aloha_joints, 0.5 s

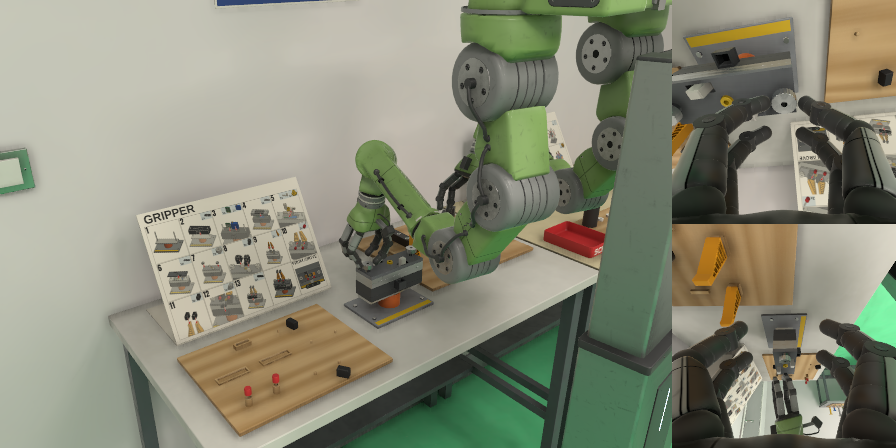R joints 21 -21 49 87 138 162 -72, 416 -205 190, 6 45 -89, -99 13 0, 72, tips 19 -44 146, 18 44 146, -18 44 146, -18 -44 146. L joints -17 -14 37 90 135 127 45, 470 82 146, 19 -6 -98, 29 96 0, 27, tips 19 21 147, 18 -22 147, -18 -21 147, -18 21 146. Torso joints 824. Base. Camera -383 977 762, 67 -63 -40, -69 -72 -2
[-0.289, -0.243, 0.652, 1.564, 2.360, 2.208, 0.781, 0.21, 0.019, 0.021, 0.147, 0.018, -0.022, 0.147, -0.018, -0.021, 0.147, -0.018, 0.021, 0.146, 0.359, -0.373, 0.858, 1.511, 2.401, 2.823, -1.260, 0.57, 0.019, -0.044, 0.146, 0.018, 0.044, 0.146, -0.018, 0.044, 0.146, -0.018, -0.044, 0.146, 0.824, 0.000, 0.000, 0.000]

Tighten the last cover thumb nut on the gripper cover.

[-0.378, -0.135, 0.572, 1.532, 1.990, 2.441, 1.817, 0.21, 0.019, 0.021, 0.147, 0.018, -0.022, 0.147, -0.018, -0.021, 0.146, -0.018, 0.021, 0.146, 0.359, -0.373, 0.858, 1.511, 2.401, 2.824, -1.261, 0.57, 0.019, -0.043, 0.146, 0.018, 0.044, 0.146, -0.018, 0.043, 0.146, -0.018, -0.043, 0.146, 0.824, 0.000, 0.000, 0.000]
